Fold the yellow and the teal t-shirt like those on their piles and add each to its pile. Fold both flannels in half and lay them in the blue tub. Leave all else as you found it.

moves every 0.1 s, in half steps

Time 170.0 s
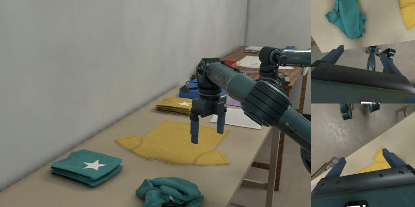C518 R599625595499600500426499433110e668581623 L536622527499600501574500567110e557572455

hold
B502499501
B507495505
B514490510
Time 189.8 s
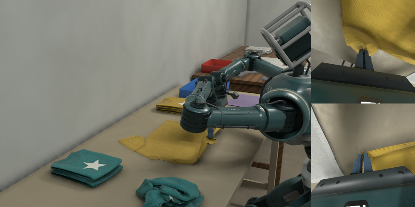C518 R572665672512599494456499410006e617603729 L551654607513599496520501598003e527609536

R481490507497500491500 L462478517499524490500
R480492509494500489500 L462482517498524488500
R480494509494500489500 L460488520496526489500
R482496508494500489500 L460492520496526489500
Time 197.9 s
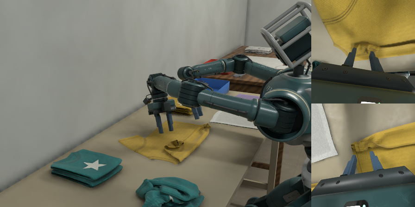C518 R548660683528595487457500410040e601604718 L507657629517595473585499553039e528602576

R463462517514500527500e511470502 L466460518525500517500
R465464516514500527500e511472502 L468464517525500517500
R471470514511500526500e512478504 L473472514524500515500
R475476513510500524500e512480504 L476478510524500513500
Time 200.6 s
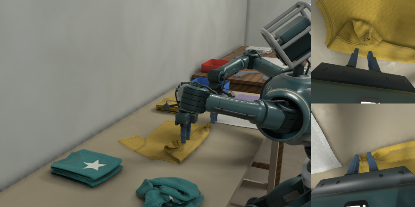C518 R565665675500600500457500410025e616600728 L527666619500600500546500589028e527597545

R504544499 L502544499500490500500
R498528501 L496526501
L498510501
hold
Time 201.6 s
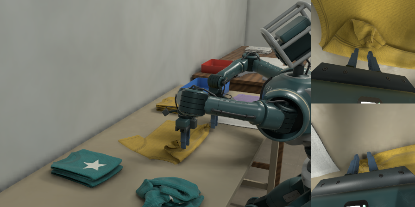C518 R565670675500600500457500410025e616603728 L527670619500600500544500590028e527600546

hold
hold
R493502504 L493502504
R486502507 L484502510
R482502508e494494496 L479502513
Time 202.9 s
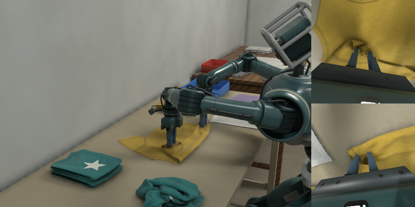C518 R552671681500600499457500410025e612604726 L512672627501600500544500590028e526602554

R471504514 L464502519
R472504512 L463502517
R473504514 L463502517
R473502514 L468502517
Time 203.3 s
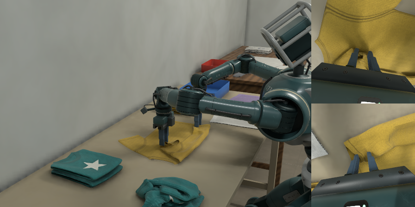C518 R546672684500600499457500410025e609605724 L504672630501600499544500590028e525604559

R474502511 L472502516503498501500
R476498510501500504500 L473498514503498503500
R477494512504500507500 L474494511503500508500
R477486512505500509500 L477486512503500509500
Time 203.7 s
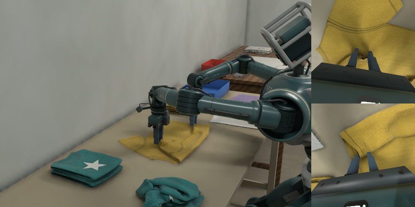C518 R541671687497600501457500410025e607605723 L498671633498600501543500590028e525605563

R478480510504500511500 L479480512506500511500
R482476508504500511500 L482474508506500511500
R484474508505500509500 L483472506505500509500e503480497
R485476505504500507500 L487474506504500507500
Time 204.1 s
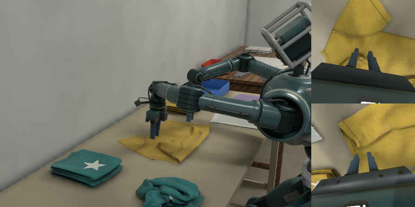C518 R537666688490599505457500410025e607603723 L494666635491599505543500590028e526602563

R487478505503500508500 L489478506503500508500
R493486504 L494486502
L498496501501500502500
hold
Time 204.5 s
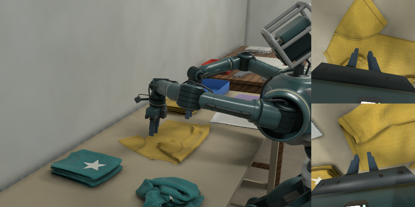C518 R536663689488599505457499410025e607602723 L493663635488599506543500590028e526600562

hold
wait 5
R491500503 L493500504501504502500
R482500508500500500503 L486500507503510503500
R475500513 L479502512503514503500
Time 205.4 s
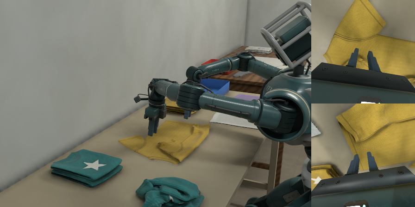C518 R534663690488599505457499410028e606602722 L492663636487599507546500589028e526601563

R472500516499500498500 L470502512504516505503
R466500518 L468502517506520506500
R462500517499500498500 L464500519506522506500
R460500520 L460500520504524507500
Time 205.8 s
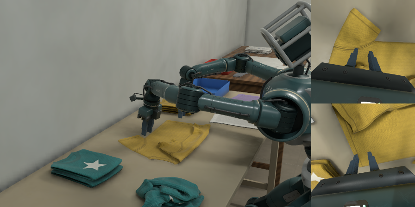C518 R527663694489599505457500410028e602603719 L485664639485598513558499581031e526603565

R460502520499500498503 L459502523507526508500
R460504520499500498500 L458504521507526508500
R460502520499500498503 L460504520507524508500
R463504521499500498500 L463504521507524508500
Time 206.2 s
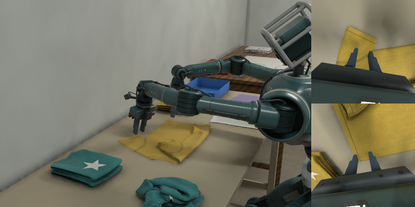C518 R519664698491600504457500410032e596605714 L476664644482596520573499569031e526607569

R466508518499500498500 L464508519507522508500
R471522514499500496500 L468520517506520506500
R477536512499500496500 L472534516506516504500
R480542511499500496500 L477538514503512503500e505520528
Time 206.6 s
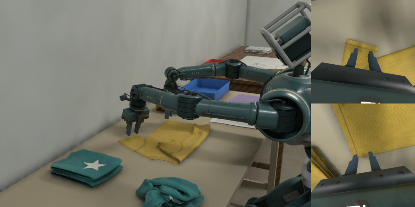C518 R513669701494600503457500410032e590609708 L469668647482594527582500557031e526612574

R486536507 L484534510503510501500e505518521
R493520504 L491516505
hold
hold
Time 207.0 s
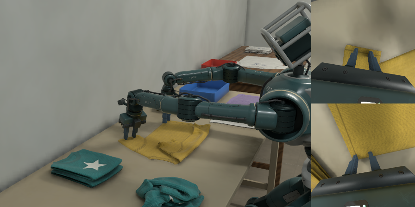C518 R511673702495600503457500410032e588612705 L467673649482594529585499553031e527615577

hold
hold
R500502500 L500502500
R500504500 L499506503
R500506500 L499508503
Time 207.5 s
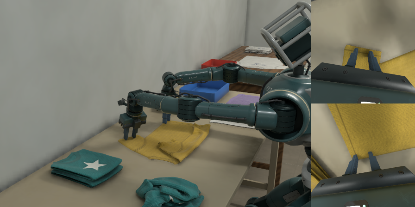C518 R511674703495600503457500410032e588613705 L467674649482594529585500553031e527615577

R498508501 L499506503
R497508499 L498506501
R500506500
R500506500 L500508500
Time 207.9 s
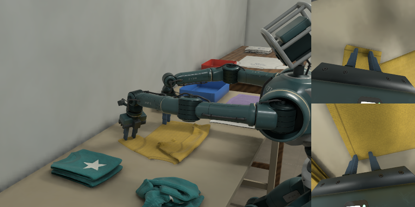C518 R511675703495600503457500410032e588613705 L467674649482594529585500553030e527616578

R500508500
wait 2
R500508500499500498493 L500508500500500500494
hold
R500508500500500500493
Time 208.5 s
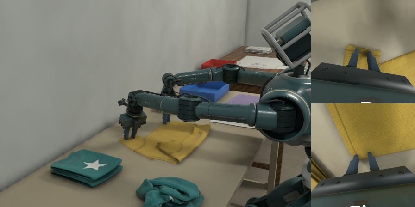C518 R511675703495600503457500410025e588613705 L467674649481594529585500553025e527616577

R500508500500500500500
R500508500500500500492 L500510500499500498493
hold
hold
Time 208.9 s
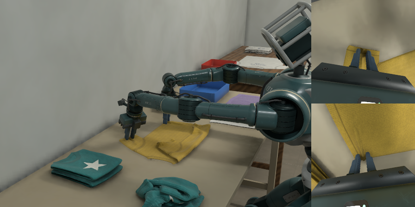C518 R511675702494600503457500410017e588613705 L467674649481594529585500553018e527616578

R500508500499500498500
R500508500499500498493 L501510502499500498493
hold
hold
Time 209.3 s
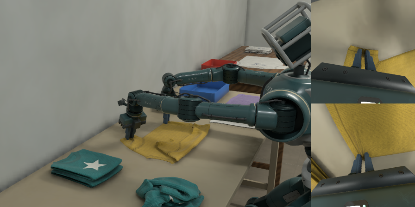C518 R511675702495600503457500410011e588613705 L467674649481594529584500553011e527616578

hold
R500508500500500500495 L502510499499500498494
R500508500500500500495 L502510499499500498494
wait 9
L500512500
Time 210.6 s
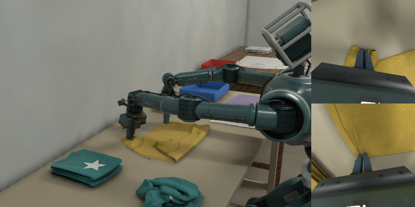C518 R511675702495600503456500410005e588613705 L467674649482594529584500553004e527616578

hold
L499510498
hold
R498510501
hold
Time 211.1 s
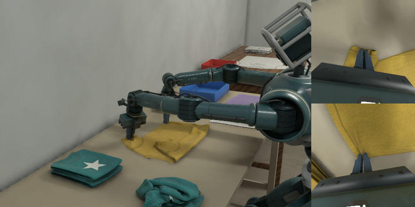C518 R511675703495600503456500410005e588613705 L467674649482594529584500553004e527616578

R500508500
L500512500
hold
hold
L500510500
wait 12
R500510500
hold
R500508500
hold
L500512500
hold
L499510498
hold
hold
hold
hold
hold
L500512500
hold
R500510500 L500510500
hold
hold
R500508500
hold
hold
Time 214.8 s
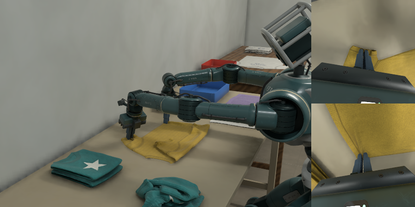C518 R511675702495600503456500410005e588613705 L467674649482594529584500554004e527616578

R500502500500500500500 L503498497500498500500
R501498497501500502500 L509484495500494500500
R503490497501500504500 L510468492500492500500
R503484497501500504500 L513456494501490502500
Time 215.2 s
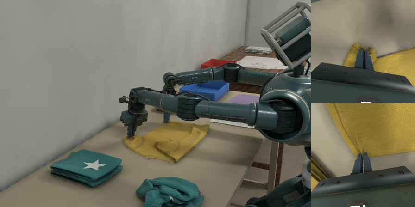C518 R511674702493600504456500410005e589613706 L469669648480594529582500557004e526613575

R503482497501500504500 L516456490501488502500
R505484496502500506500 L518458490500488500500
R506486498503500508500 L520464489501486502500
R506488498504500507500 L524468490501484502500e500468470
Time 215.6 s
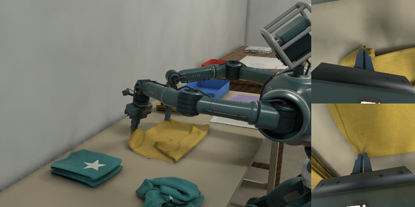C518 R512670701488599505456500410005e592610710 L473661646476593527576501565004e526607569

R507490496504500507500 L525472487503482503500e500468468
R508490493505500509500 L527472486503480503500e502470468
R509490495504500511500 L530476483503478503500e502470470
R509490495504500511500 L533476485502476506500
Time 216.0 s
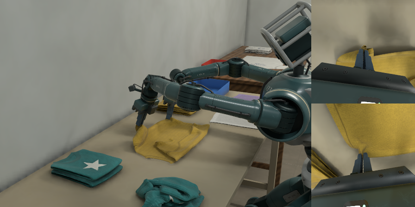C518 R514668700481598509456500410005e595608713 L479655643469592525565501576004e526600562

R511492494505500509500 L534478482504474505500
R513492494505500509500 L536482481504474505500
R511494494506500511500 L536486481503474503500
R511496494506500511500 L537490483503476503500
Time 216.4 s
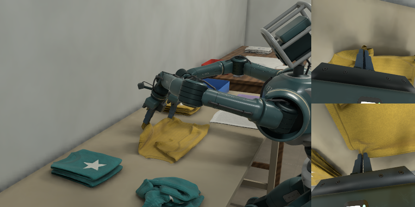C518 R516666699474596513456500410005e599606717 L487651640462590521549501587004e527595557

R513498494504500511500 L536496481504476505500
R513500494504500511500 L536502481502474506500
R511502496506500511500 L534506482500474506500
R509502497506500511500 L534510482500476506500e506482500
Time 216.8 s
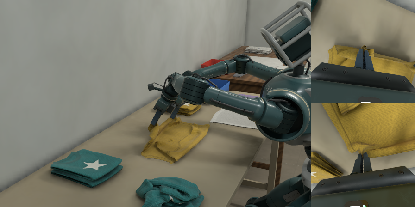C518 R518666698466593517456500410005e603605720 L494652636454588515532501595004e528592554

R511504494506500511500 L536514481502476506500
R511504494506500511500 L537518483502476506500
R511506494506498511500 L533520485502476506500
R511506496503498509500 L531520485502478506500
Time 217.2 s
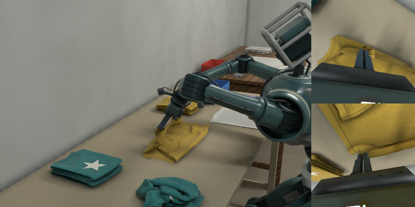C518 R521667696458589520457500410005e606605723 L502655632448585508515501599004e529590555

R511506496503500509500 L531522485500480506500
R511506494505500509500 L529522486499480504500
R511508494505500509500 L526524485499480504500
R511508496503500509500 L525526487499482504500
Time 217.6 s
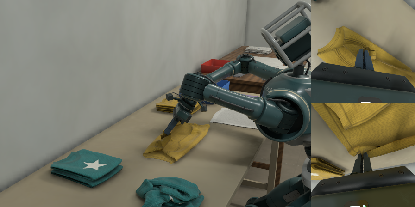C518 R523669695452585523457500410005e609605724 L508660629444583500501501600003e528591558

R511508496503500508500 L521528488499486504500
R509508495503500508500 L520528491499486504500
R507506496504500507500 L518524490501488504500
R508506497 L514520493501490504500e501502515
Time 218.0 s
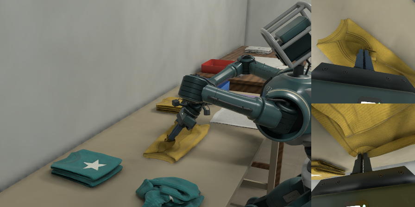C518 R525670695448582525457500410005e610606726 L512666627442581495491500600003e528593562

R504504499501500502500 L507512496
hold
hold
hold
L492490503499502498500
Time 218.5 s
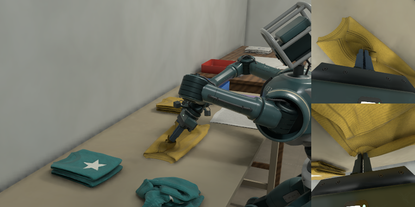C518 R525670695447581525457500410005e611607726 L512667627441581494490500599003e528593564

L485480505499506496500
L479474507501508496500
L478472510501510496500
L474470511501510496500
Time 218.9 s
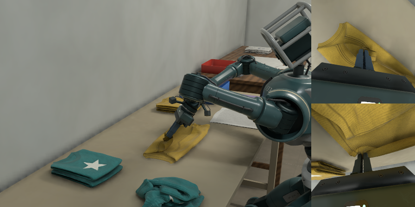C518 R525670694447581525457500410005e611607726 L509662628444582497495501600003e528591560

L470472512501512496500
L467476514501512496500
L462478513501512496500
L459482516500514494500
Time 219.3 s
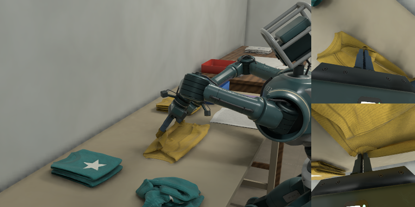C518 R525670695447581525457500410005e611607726 L501656631446584502504500600003e528591558

L453486518500516494500e499500498
L446490523500518494500e499502503
L445492523500518494500
L450494521500520494500
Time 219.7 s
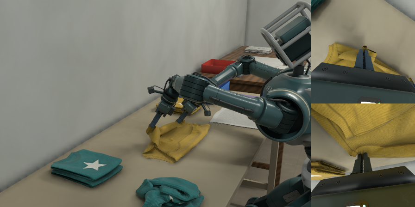C518 R525670694447581525457500410005e611607726 L490654635452587508517500599003e528592558

L461496516499518496500
L484498503500508500500
L504502494501496502500
L526508483502488506500
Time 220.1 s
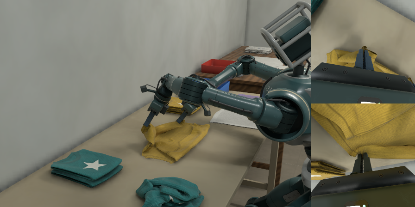C518 R525670694447581525457500410005e611607726 L486653636453588511523500597003e528594558

L538514476501484508500
L543518472501482508500e503490490
L540518476500484506500e504490492
L535520479500486506500e501496497
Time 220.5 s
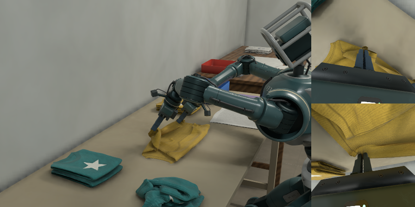C518 R525671694447581525457500410005e611607726 L495657631447585506511500599003e528592556

L530522481500488506500e500500500
L526526483500490506500
L523526486500490506500
L520524489499492504500
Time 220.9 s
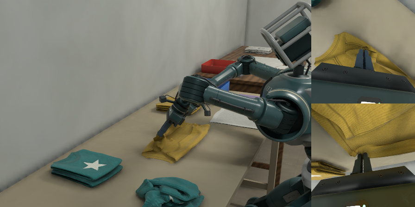C518 R525670694447581525457500410005e611607726 L500662628443582501503500600003e528593556

L516520490499492504500
L509514495
hold
hold
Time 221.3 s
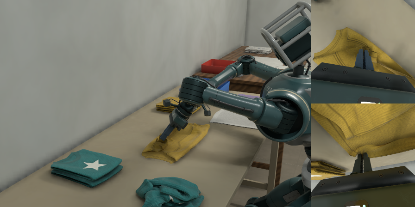C518 R525670694447581525457500410005e611607726 L503665627441581499499500600003e527594558

hold
R500500500500500500522 L500500500500500500523
hold
hold
hold
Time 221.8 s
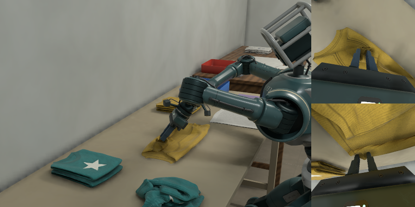C518 R525670694447581525457500410026e611607726 L503665627441581499499500600022e527594558

hold
hold
R500494500499500498500 L500494500501502496500
R502486499498500494500 L500486500499506492500
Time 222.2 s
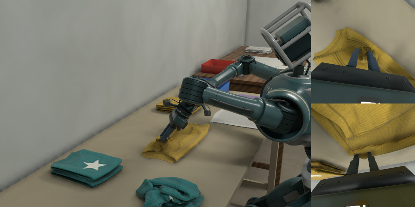C518 R525670695448582525457500410027e611606726 L503665627442582500500500600026e528594557

R500476500496502489500 L498478501500510487500
R498474501493502486500e492472490 L499474503500514483500
R494476502492500482500e487478487 L496478506500516481500
R491482505491500480500 L491486510497516478500
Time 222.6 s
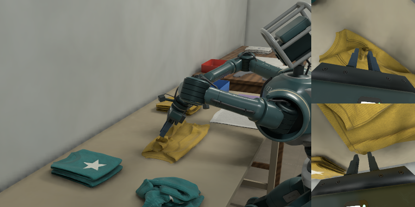C518 R525665695457588521456500410027e609602724 L502660627452588504509500600026e528592552

R486488507490500478500 L486494513496518476500
R479492512490500476500 L478498516495520474500
R474494511488500477500 L474498517493520475500
R472496512488500477500 L473500520493520475500
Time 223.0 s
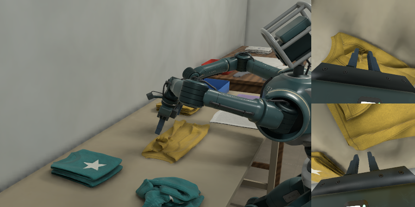C518 R521663697472595514456500410027e603602720 L498659630470595506523501597026e527595554

R475500513490500476500 L477502519493520475500
R478504510490500478500 L480508515493518475500
R484512508489500480500 L483514512492516477500
R487518506491500480500 L486520509493516479500
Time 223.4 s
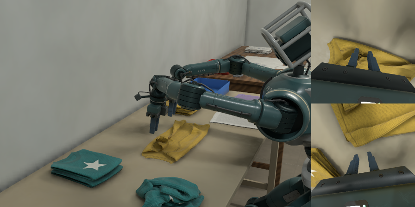C518 R516664699489599505456500410027e595605713 L493660634489599504536500593026e526600562

R489518506492500484500 L488522508492514484500
R492516503494500487500 L489520506494510487500
R497512503497500491500 L495514504497506491500
R498506501 Le501498510
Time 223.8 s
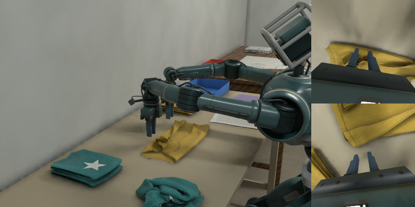C518 R515667700500600500457500410027e589609706 L491664635500600500543500590026e526604569

hold
hold
hold
R498512494500500500503 L500508500498500501503
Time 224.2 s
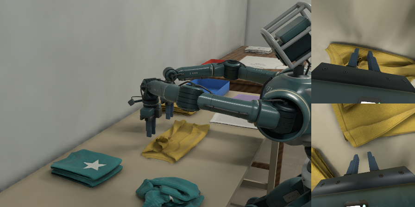C518 R514668700500600501457500410027e589609706 L491664635500600501543499590026e526603569

R496522489498500501506 L501514497
R497526486 L503518497
R498522488500502500503 L502516495
R502516489 L507512496500502500500
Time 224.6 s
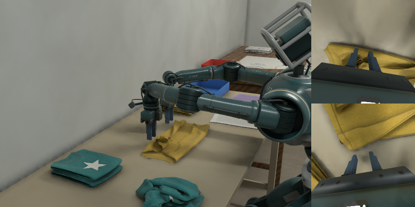C518 R514672697500600500456500410036e588611705 L492668634500600500543500590029e526604568

R506510492500500500500 L510508492
R512504492 L516504490
R520500489 L523502486
R525496487 L528500484
